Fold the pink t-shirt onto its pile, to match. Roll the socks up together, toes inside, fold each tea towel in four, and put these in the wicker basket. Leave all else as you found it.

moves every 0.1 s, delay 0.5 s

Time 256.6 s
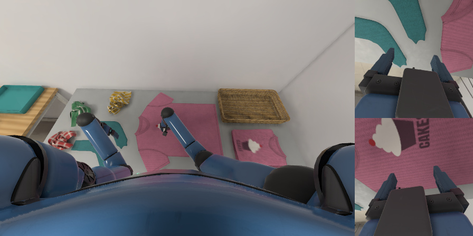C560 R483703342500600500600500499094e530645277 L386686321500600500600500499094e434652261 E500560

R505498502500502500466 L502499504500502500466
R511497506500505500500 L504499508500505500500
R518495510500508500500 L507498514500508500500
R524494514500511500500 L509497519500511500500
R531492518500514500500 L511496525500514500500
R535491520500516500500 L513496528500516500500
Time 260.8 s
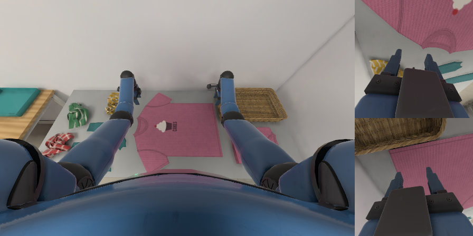C560 R575685395500600500499500400060e563621316 L423685396500600501499501400060e435621317 E500560

R500511500e500513500 L500512500e500512501
R500517500e500519500 L500517500e499518501
R500522500e500520500 L500522500e499520501
R500526500e500520500 L500526500e499520501
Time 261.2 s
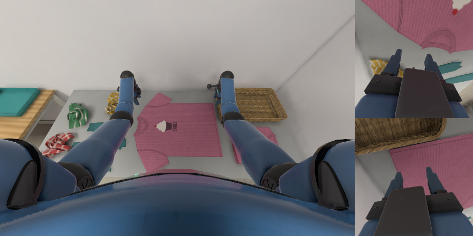C560 R575685395500600500499500400060e563621316 L423685396500600501499501400060e434621317 E500560

R500523500e500520500 L500523500e500520501
R500520500e500520500 L500519500e500520500
R500519499e500520500 L500519499e500520500
R500518499e500520500 L500518499e500519500
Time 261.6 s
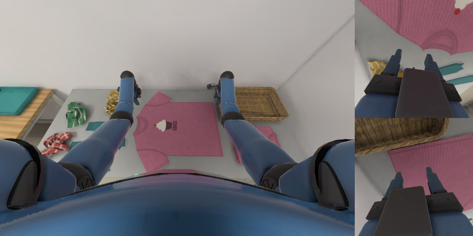C560 R575685395500600500499500400060e563622316 L423685397500600501499501400060e435622317 E500560

R500518500e500519500 L500519500e499519500
R500520500e500520500 L500520500e499519501
R500520500e500520500 L500520500e500520500
R500519500e500520500 L500518500e500520500
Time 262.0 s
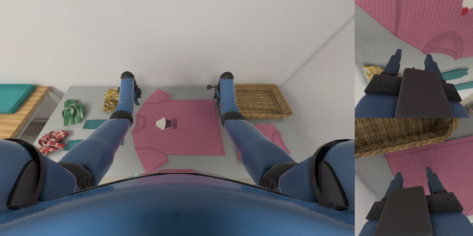C560 R575686395500600500499500400060e563622316 L423686396500600500499500400060e435622317 E500560

R500518500e500520500 L500518499e500520500
R500519499e500520500 L500519499e500519500
R500518499e500519500 L500518500e500519500
R500518500e500519500 L500518500e500519501
